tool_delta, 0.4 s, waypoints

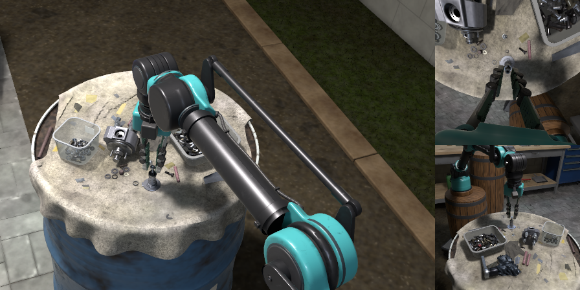R -52 927 896, 0 100 0, 98 0 -18, 17. Camera 1009, 7 69 72, 99 -11 0

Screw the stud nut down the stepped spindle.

R501500500500501500491
